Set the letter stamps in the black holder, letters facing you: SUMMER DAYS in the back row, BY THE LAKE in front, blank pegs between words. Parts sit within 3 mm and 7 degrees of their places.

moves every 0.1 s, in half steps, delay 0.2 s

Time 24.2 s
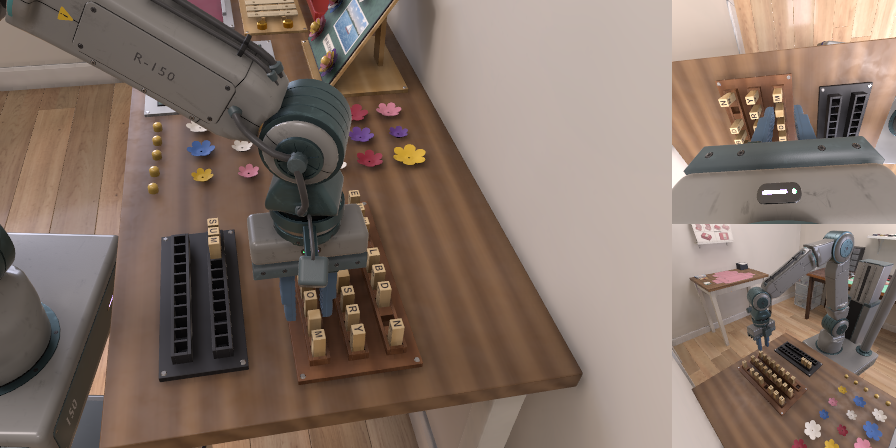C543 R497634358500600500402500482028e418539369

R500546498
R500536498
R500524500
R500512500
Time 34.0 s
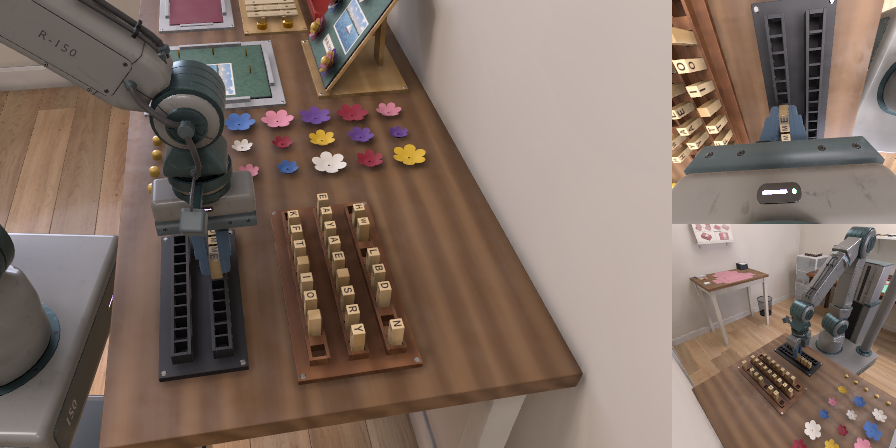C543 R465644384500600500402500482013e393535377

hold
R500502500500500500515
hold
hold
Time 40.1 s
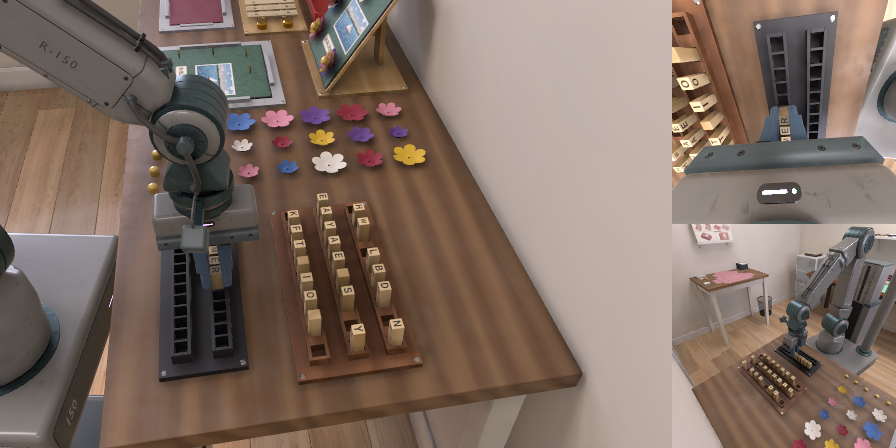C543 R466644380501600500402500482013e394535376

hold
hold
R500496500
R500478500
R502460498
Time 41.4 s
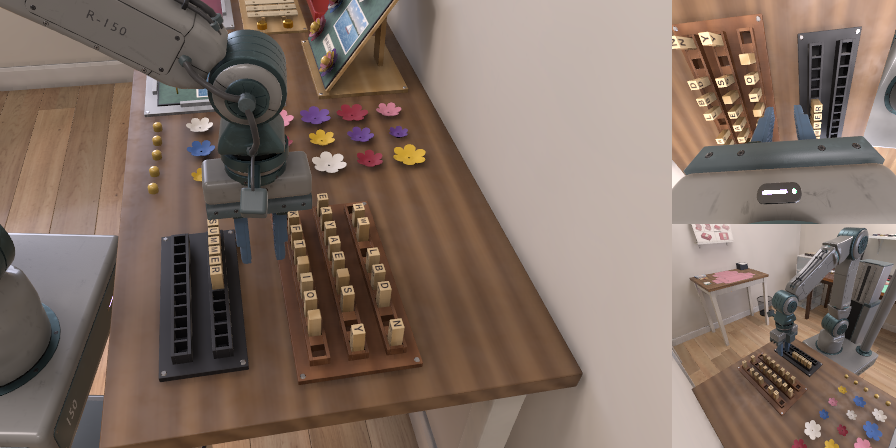C543 R486632380500600500402500482028e406536374

R580506500
R567514499
R543526500
R522540502
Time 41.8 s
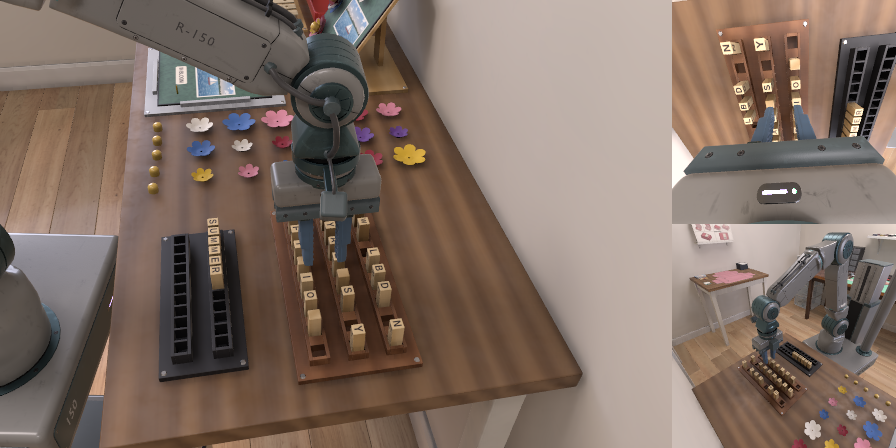C543 R502634380500600500402500482028e422540372

R506546499
R500544500
R500530500
R500516500
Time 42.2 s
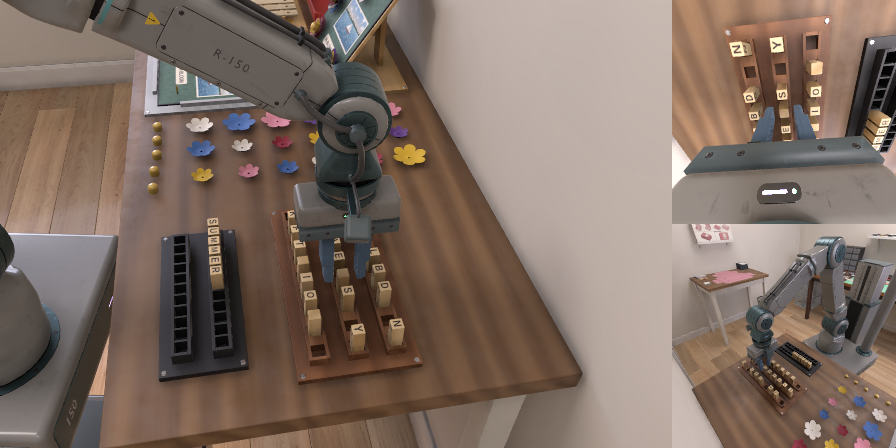C543 R505642380500600500402500482028e428542372

hold
hold
R500500500
hold
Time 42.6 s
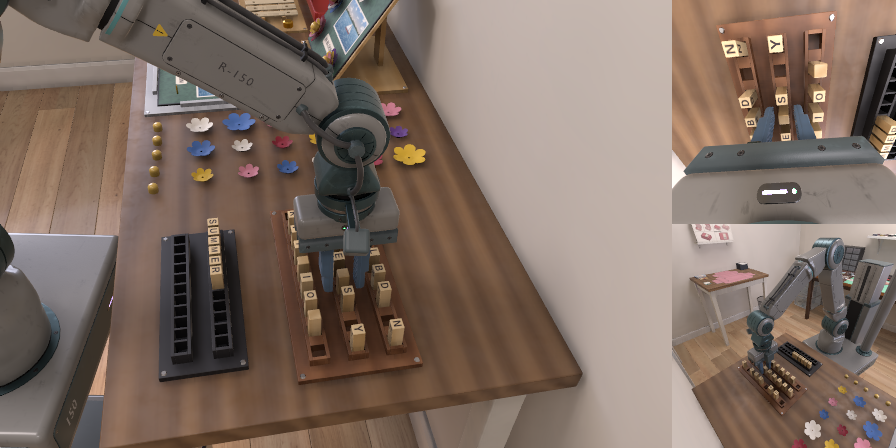C543 R505644380500600500402500482028e428543372

hold
R500500500500500500472
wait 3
R500494500
R500482500
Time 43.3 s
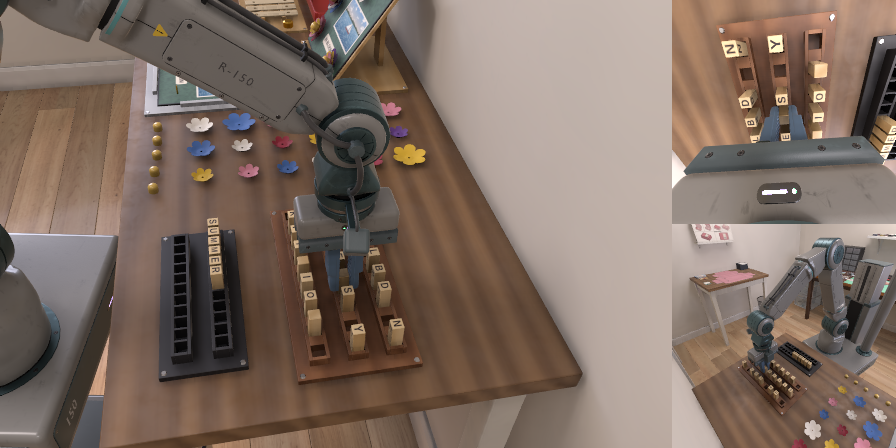C543 R505644380500600500402500482013e428543372

R498462500
R496444499
R484436497
R464442495
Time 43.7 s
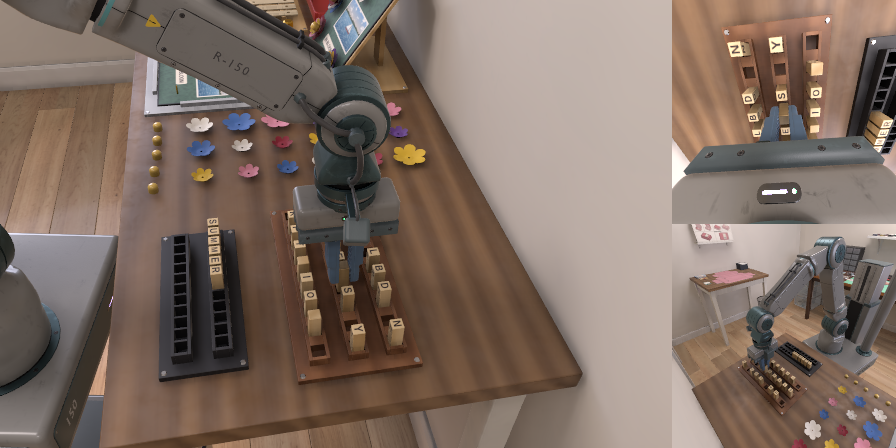C543 R505638380500600500402500482013e425541372

R438456494
R414472491
R398486488
R393494486
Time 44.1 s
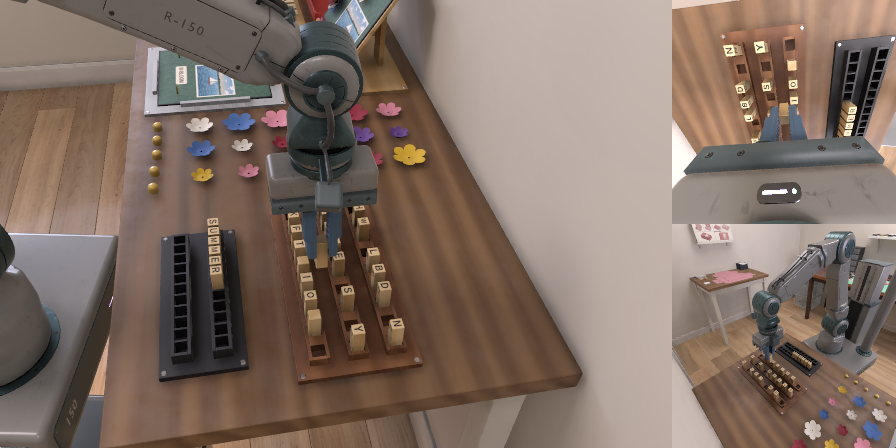C543 R494628379501600500402500482013e411537373

R398502488
R407506487
R429516490
R456528495
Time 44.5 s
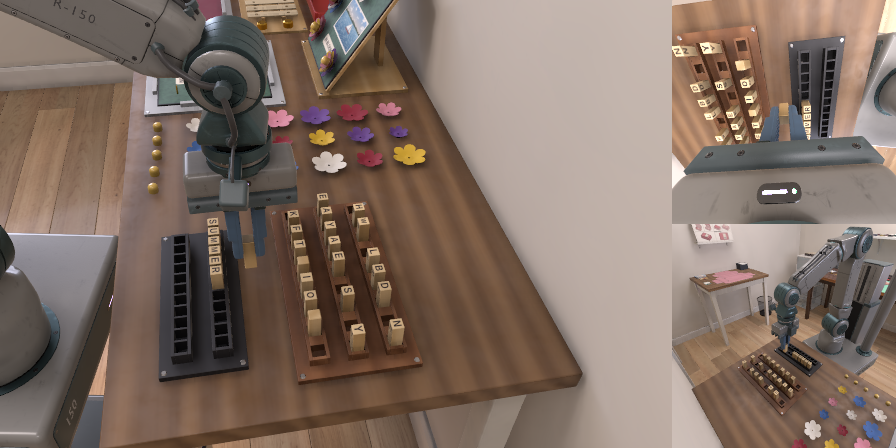C543 R471628376501600500402501482013e391535376

R482542498
R494548499
R498544500
R500536500
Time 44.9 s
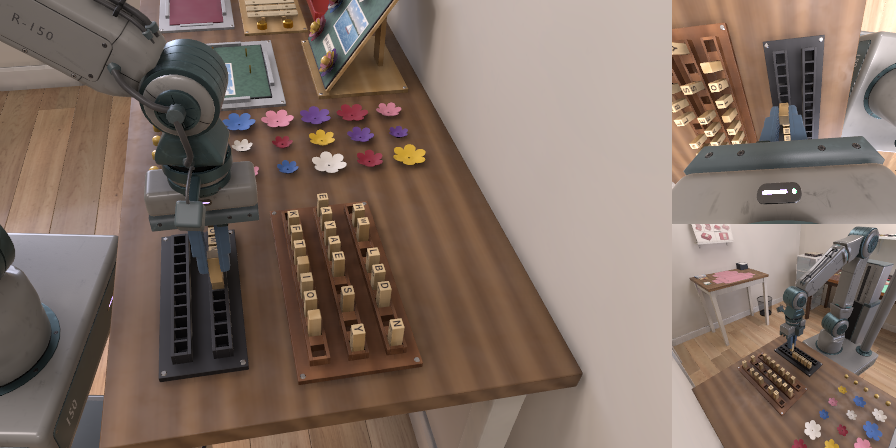C543 R467636376500600500402500482013e389535376

R500530500
R502524500
R500520500
R500516500
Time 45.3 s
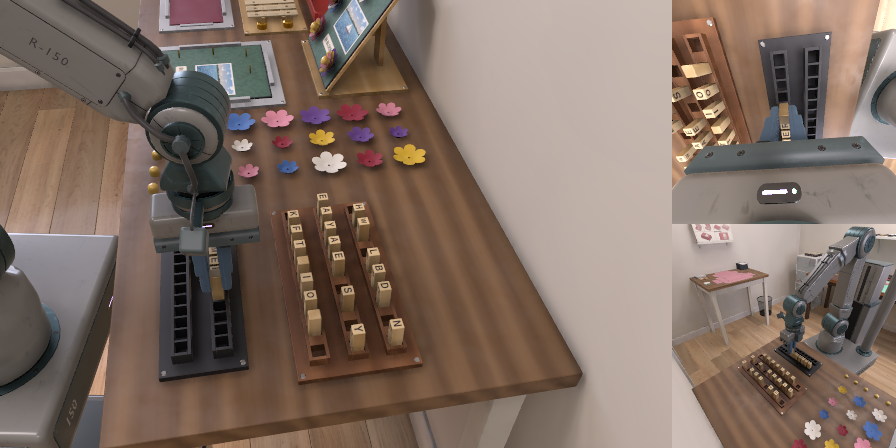C543 R467642376500600500402500482013e393535376

R500512500
hold
hold
R500502500500500500515
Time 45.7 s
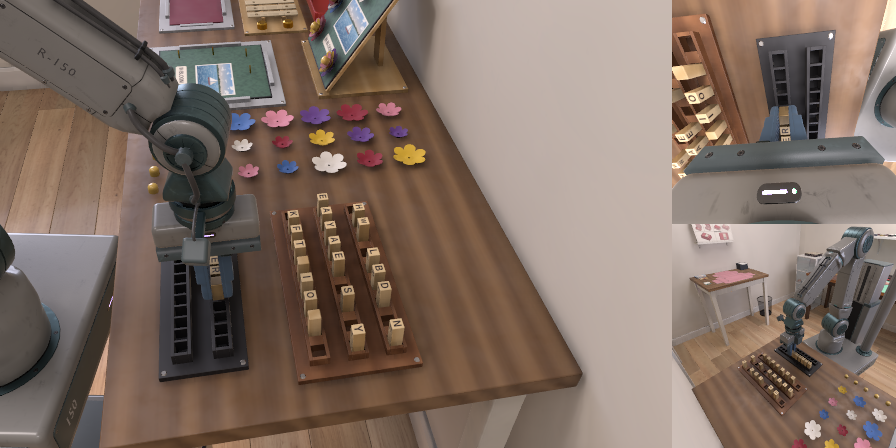C543 R467644376500600500402500482013e395535375

hold
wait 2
R500496500
R500478500
R502460498
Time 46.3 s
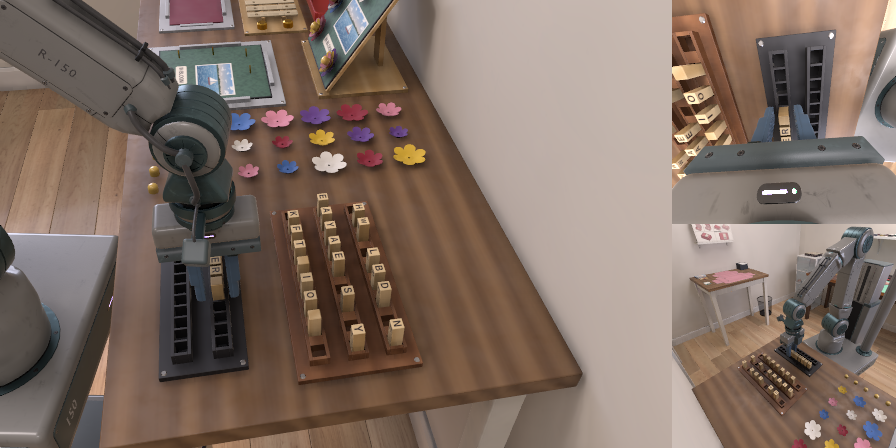C543 R467645376500600500402500482028e395535375

R515448499
R531448500
R557460499
R580478500
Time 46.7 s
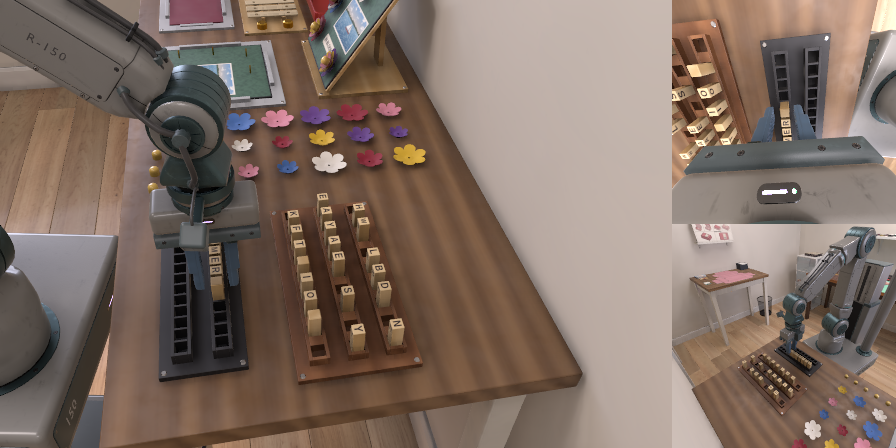C543 R470635376500600500402500482028e392535376

R596494499
R598500499
R598500499
R596500501
